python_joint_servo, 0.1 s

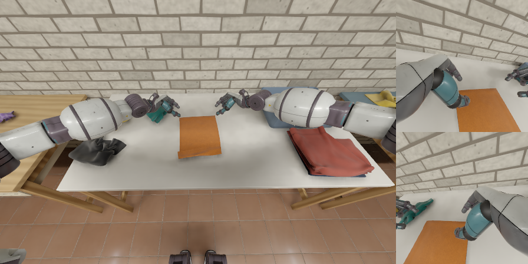R joints 89 49 -97 89 -96 17 -125, 795 -121 904, -5 71 -70, 100 0 -8, 33, tips 21 21 153, 22 95 155, 8 54 93. L joints 76 51 -80 96 -127 26 -98, 778 121 905, 5 -71 -70, -99 -14 7, 34, tips 21 -21 153, 21 -95 155, 9 -54 93. Torso joints 517. Base. Head 0 52. Camera 164 0 1483, 62 0 -79, 0 -100 0
right.servo_j([1.553, 0.852, -1.687, 1.551, -1.672, 0.293, -2.176])
right.gripper.move(0.033)
right.move_thumb(0.021, 0.021, 0.153)
right.move_index(0.022, 0.095, 0.155)
right.move_middle(0.008, 0.054, 0.093)
left.servo_j([1.326, 0.888, -1.394, 1.677, -2.215, 0.450, -1.712])
left.gripper.move(0.034)
left.move_thumb(0.021, -0.021, 0.153)
left.move_index(0.021, -0.095, 0.155)
left.move_middle(0.009, -0.054, 0.093)
torso.move(0.517)
base.move(0.000, 0.000, 0.000)
head.move(-0.001, 0.907)

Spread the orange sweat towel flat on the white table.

right.servo_j([1.481, 0.834, -1.629, 1.498, -1.456, 0.263, -2.499])
right.move_index(0.021, 0.095, 0.155)
right.move_middle(0.009, 0.055, 0.093)
left.servo_j([1.315, 0.875, -1.429, 1.634, -2.187, 0.343, -1.810])
left.move_index(0.021, -0.096, 0.155)
left.move_middle(0.008, -0.055, 0.093)
head.move(0.000, 0.907)
